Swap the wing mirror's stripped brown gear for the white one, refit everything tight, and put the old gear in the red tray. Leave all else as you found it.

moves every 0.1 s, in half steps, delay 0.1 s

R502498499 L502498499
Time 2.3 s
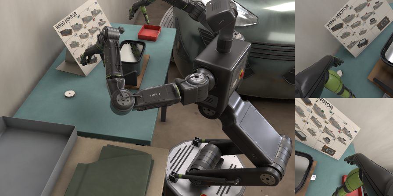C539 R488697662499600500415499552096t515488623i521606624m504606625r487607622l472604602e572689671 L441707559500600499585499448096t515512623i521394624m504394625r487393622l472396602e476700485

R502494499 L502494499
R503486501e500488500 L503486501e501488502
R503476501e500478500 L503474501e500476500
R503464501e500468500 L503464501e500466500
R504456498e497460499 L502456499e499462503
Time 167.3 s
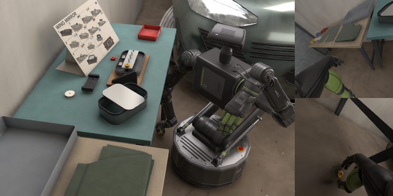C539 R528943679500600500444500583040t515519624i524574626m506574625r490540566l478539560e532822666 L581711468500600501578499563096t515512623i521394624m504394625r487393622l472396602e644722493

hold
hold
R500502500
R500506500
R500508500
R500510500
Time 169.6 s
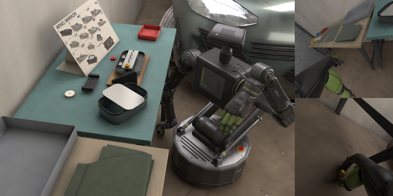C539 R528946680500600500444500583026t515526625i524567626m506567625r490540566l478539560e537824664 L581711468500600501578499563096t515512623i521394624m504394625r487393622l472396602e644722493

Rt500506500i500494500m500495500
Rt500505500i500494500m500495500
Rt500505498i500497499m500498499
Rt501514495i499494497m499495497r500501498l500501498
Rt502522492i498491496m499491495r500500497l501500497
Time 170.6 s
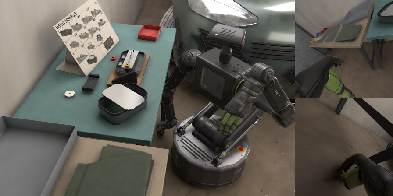C539 R528946680500600500444500583016t515531624i524562625m506563625r490540561l479540555e537824664 L581711468500600501578499563096t515512623i521394624m504394625r487393622l472396602e644722493

hold
R500498500i497488496r500501497l500501498
R500490500
R500482500
R501478502r499501499l500501498
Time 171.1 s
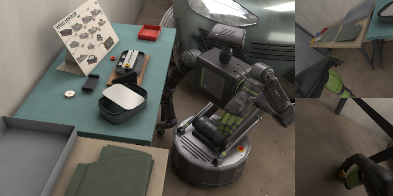C539 R528945680500600500444500583016t515531624i524562625m506563625r491541558l479541552e535824665 L581711468500600501578499563096t515512623i521394624m504394625r487393622l472396602e644722493

R501478502
R498482501
R500488500r500501499
R500492500
R499494498
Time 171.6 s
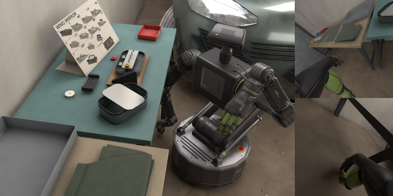C539 R528940680500600500444500583016t515531624i524562625m506563625r490542556l478542551e530820668 L581711468500600501578499563096t515512623i521394624m504394625r487393622l472396602e644722493

hold
hold
hold
R493488494
R484474489
R478468486
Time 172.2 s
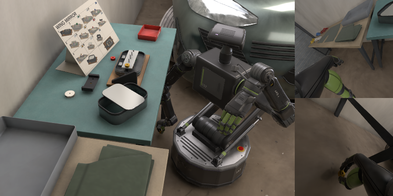C539 R528939679500600500444500583016t515531624i524562625m506563625r490542556l478542551e528819668 L581712468500600501578499563096t515512623i521394624m504394625r487393622l472396602e644722493

R479468483
R482474484
R485480491
R493488494
hold
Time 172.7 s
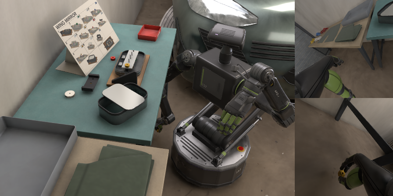C539 R523932676500600500444500583016t515531624i524562625m506563625r490542556l478542551e520813670 L581712468500600501578499563096t515512623i521394624m504394625r487393622l472396602e644722493

hold
hold
B499502497
B498508488
B496516474
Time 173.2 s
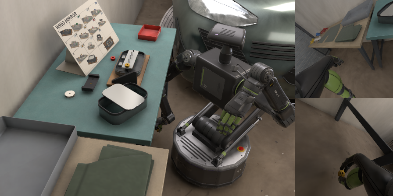C539 R523931676500600500444500583016t515531624i524562625m506563625r490542556l478542551e520813671 L581711469500600500578499563096t515512623i521394624m504394625r487393622l472396602e644722493

B493525460
B491532449
B490538439
B490543432
B490546427
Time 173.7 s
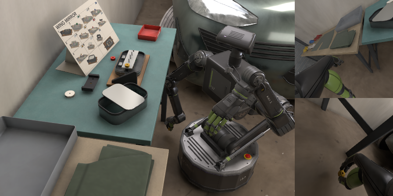C539 R549931680500600500460500592016t515531624i524562625m506563625r490542556l478542551e541813675 L568711466500600500588499548096t515512623i521394624m504394625r487393622l472396602e636722480

B489547425
B489547426
B490545429
B490541435
B491535443
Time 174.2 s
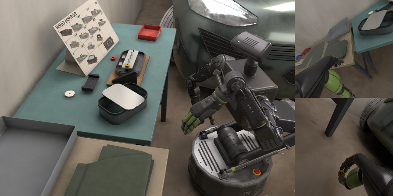C539 R587931677500600500487500599016t515531624i524562625m506563625r490542556l478542551e579813674 L548711465501600500598499522096t515512623i521394624m504394625r487393622l472396602e617722460

B493528454
B495520466
B496512480
hold
hold
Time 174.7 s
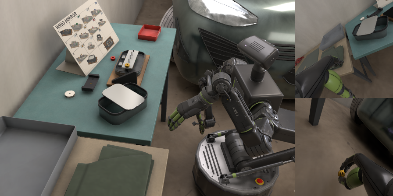C539 R606931672500600500500500600016t515531624i524562625m506563625r490542556l478542551e600813669 L538712467501600500600499509096t515512623i521394624m504394625r487393622l472396602e604722452

hold
hold
hold
hold
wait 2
R500494500 L498494501
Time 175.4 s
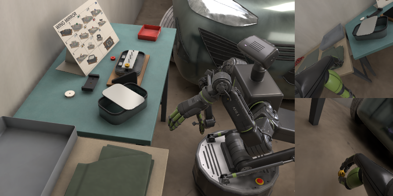C539 R605931672500600500500500600016t515531624i524562625m506563625r490542556l478542551e600813669 L538711467501600500600499509096t515512623i521394624m504394625r487393622l472396602e604722452

R500488500e500490500 L498488501e500490500
R500482500e501482497 L500482500e502482499
R500476500e501476497 L500476500e501476497
R500470500e502470499 L498470501e500470500
R500464500e500464500 L499462503e500464500
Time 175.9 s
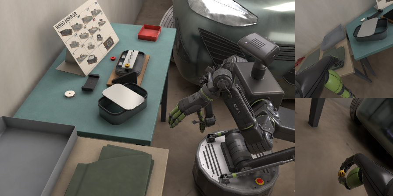C539 R605926672500600500500500600016t515531624i524562625m506563625r490542556l478542551e600809669 L538707467501600500600499509096t515512623i521394624m504394625r487393622l472396602e604718452

R500458500e498460501 L499456503e500458500
R500452500e498454505 L500452500e499454503
R500448500e497452508 L500450500e497454503
R500452500e498454505 L498452501e497456503
R500456500e499456503 L498454501e498456501
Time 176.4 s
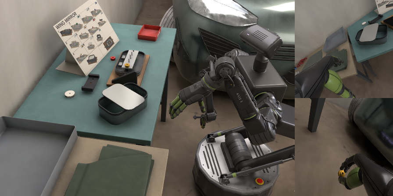C539 R605914671500600500500500600016t515531624i524562625m506563625r490542556l478542551e600798670 L539695467501600500600499509096t515512623i521394624m504394625r487393622l472396602e604707453

R501458502e500458500 L498458501e500460500
R500458500e500458500 L500460500e502460499
R500458500e500460500 L500460500e500460500
R500460500e502462499 L500460500e500462500
R500460500e500460500 L498458501e500460500
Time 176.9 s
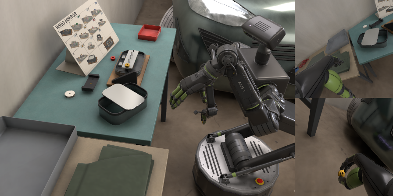C539 R605903672500600500500500600016t515531624i524562625m506563625r490542556l478542551e599786671 L538683467501600500600499509096t515512623i521394624m504394625r487393622l472396602e604695453

R500460500e500460500 L498460501e500460500
R500460500e500460500 L500460500e500462500
R500462500e502462499 L500462500e501462497
R500462500e501462497 L500460500e502462499
R500460500e499460498 L499460503e500460500
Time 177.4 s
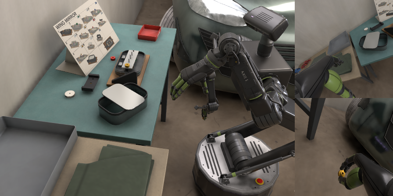C539 R605892672500600500500500600016t515531624i524562625m506563625r490542556l478542551e600776671 L538673467501600500600499509096t515512623i521394624m504394625r487393622l472396602e604685453

R498456501e499458503 L499456503e498458501
R500456500e501458502 L498458501e500458500
R501458502e500460500 L500458500e502460499
R501460502e499460498 L500460500e502460499
R500460500e499460498 L500460500e500460500
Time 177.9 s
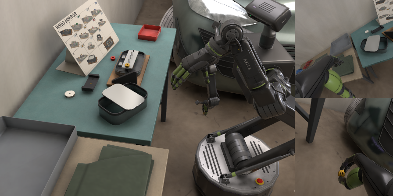C539 R605881672500600500500500600016t515531624i524562625m506563625r490542556l478542551e600765671 L538662467501600500600499509096t515512623i521394624m504394625r487393622l472396602e604674453

R499460498e501460497 L500460500e500462500
R500458500e500458500 L500456500e500458500
R500458500e500458500 L500456500e500458500
R500458500e500460500 L501458502e500460500
R500458500e501458502 L501458502e500460500
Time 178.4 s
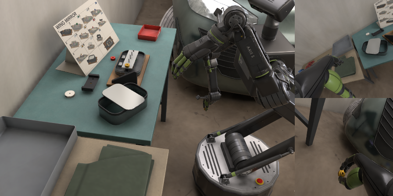C539 R605870672500600500500500600016t515531624i524562625m506563625r490542556l478542551e600754670 L538651467501600500600499509096t515512623i521394624m504394625r487393622l472396602e604662453

R500458500e500458500 L500458500e500458500
R501458502e500458500 L500456500e500458500
R500460500e500460500 L501458502e500460500
R500458500e501460502 L501458502e500460500
R500458500e500458500 L501458502e500460500
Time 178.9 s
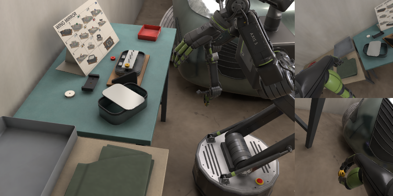C539 R605859672500600500500500600016t515531624i524562625m506563625r490542556l478542551e600743670 L538639467501600500600499509096t515512623i521394624m504394625r487393622l472396602e604651453

R501458502e500458500 L500458500e500458500
R500460500e499460498 L500460500e500460500
R500458500e500460500 L500458500e500460500
R500456500e500458500 L501456502e500458500
R501456502e500456500 L501454502e500456500
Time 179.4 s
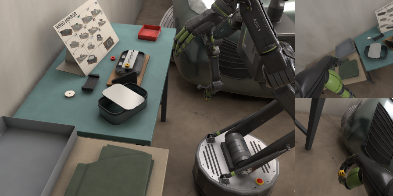C539 R605848672500600500500500600016t515531624i524562625m506563625r490542556l478542551e600732670 L538628467501600500600499509096t515512623i521394624m504394625r487393622l472396602e604641453

R500458500e500458500 L501456502e500458500
R500460500e500460500 L501460502e500460500
R500458500e500460500 L503460501e500462500
R500460500e501460497 L502460499e501462497
R500466500e503464492 L502464499e503464497
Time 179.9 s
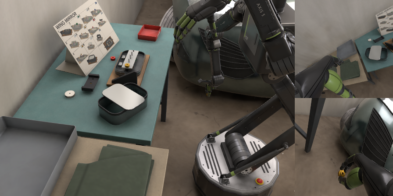C539 R605837672500600500500500600016t515531624i524562625m506563625r490542556l478542551e600720670 L538617467501600500600499509096t515512623i521394624m504394625r487393622l472396602e604629453

R502472499e505470491 L501470502e504468494
R502478499e502478495 L501478502e503478497
R500486500e499486498 L503484501e500486500
R500492500
L503494501
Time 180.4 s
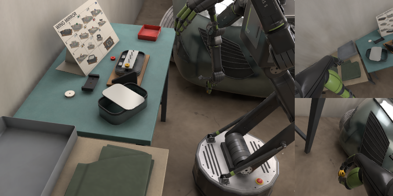C539 R605831671500600500500500600016t515531624i524562625m506563625r490542556l478542551e600713669 L538612467501600500600499509096t515512623i521394624m504394625r487393622l472396602e604622452

hold
hold
hold
R511498495496506500500t502520493i498487495r500501500
R521500488490512498500
R529500483485520496500
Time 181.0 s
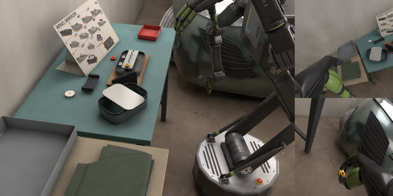C539 R606831671500600498501502600016t515531624i524562625m506563625r490543556l478542551e600713669 L538612467501600500600499509096t515512623i521394624m504394625r487393622l472396602e604622452

R534498478482524495500
R539498474481528495500
R539498470478528494500
R536496469478530494500
R531492467479530496500
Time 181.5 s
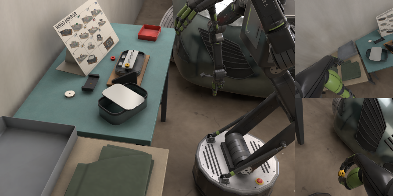C539 R615831664502598482524517596016t515531624i524562625m506563625r490543556l478542551e603710674 L538612467501600500600499509096t515512623i521394624m504394625r487393622l472396602e604622452

R527490466481530497500
R524488465481530497500
R520488465479530498500
R517486464479530498500
R512482464479530498500
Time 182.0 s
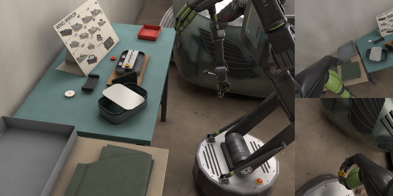C539 R621829654497593464550533580016t515531624i524562625m506563625r490543556l478542551e606707679 L538612467501600500600499509096t515512623i521394624m504394625r487393622l472396602e604622452

R508480464479532498500
R504480465480532500500
R500478465480530500500
R496476467482530499500
R492474466482532499500
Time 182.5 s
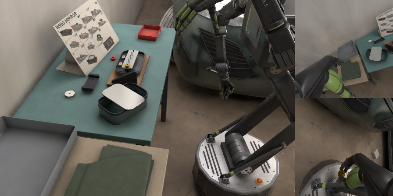C539 R623824643485585450570545555016t515531624i524562625m506563625r490543556l478542551e609703684 L538612467501600500600499509096t515512623i521394624m504394625r487393622l472396602e604622452

R489472465481532502500e502484514
R485472467481532502500
R483470471481532502500
R479468472481532502500t503521493i497487496
R475466474482530504500
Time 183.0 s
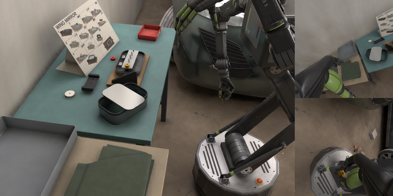C539 R618816634468576443582552524016t515531624i524562625m506563625r490543556l478542551e610699688 L538612467501600500600499509096t515512623i521394624m504394625r487393622l472396602e604622452

R473464475482530504500
R472462477482532504500
R467462480482532504500
R466460482482532504500
R463458486482532504500
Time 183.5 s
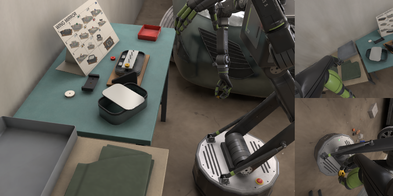C539 R610806628449565444582556490016t515531624i524562625m506563625r490543556l478542551e613694692 L538611467501600500600499509096t515512623i521394624m504394625r487393622l472396602e604622452

R461458487482530504500
R458456488483532505500
R459454492483532505500
R463456495485528505500
R474470496489518505500
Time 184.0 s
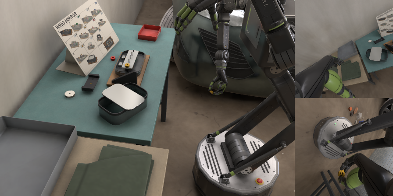C539 R598794625431554452572554457016t515531624i524562625m506563625r490543556l478542551e616689696 L538612467501600500600499509096t515512623i521394624m504394625r487393622l472396602e604622452

hold
hold
R501500502
hold
hold
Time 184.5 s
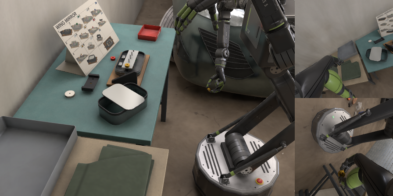C539 R595790625426551455568553449016t515531624i524562625m506563625r490543556l478542551e616687697 L538611467501600500600499509096t515512623i521394624m504394625r487393622l472396602e604622452

R480478500492514501500e511490506
R461456500485526505500e516482511
R456446504483530505500e510476513
R454446505484532507500
R451444508484532507500
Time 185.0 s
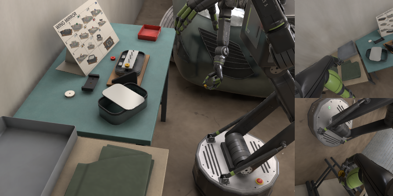C539 R588783625419545463558550435016t515531624i524562625m506563625r490543556l478542551e619684699 L538612467501600500600499509096t515512623i521394624m504394625r487393622l472396602e604622452

R452444510482530508500
R454442514482530508500
R454440516482530508500
R455440518480530509500
R457438521481532511500
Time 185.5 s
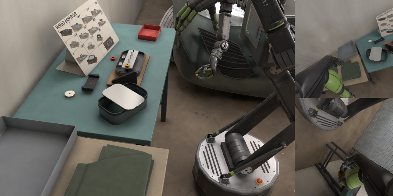C539 R574767630408535481533540414016t515531624i524562625m506563625r490543556l478542551e620677702 L538611467501600500600499509096t515512623i521394624m504394625r487393622l472396602e604622452

R459436525483532510500
R460436524483530510500
R461434526481528511500
R462434528481528511500
R465434529481530511500
